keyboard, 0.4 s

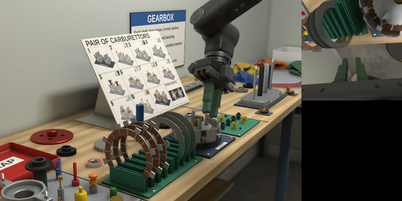R 148 272 938, -19 76 -62, 69 55 47, 16. Base. Camera 394, 0 26 97, 100 -1 0

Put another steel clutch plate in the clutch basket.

> a28 r18 s12 i24 q7 l1
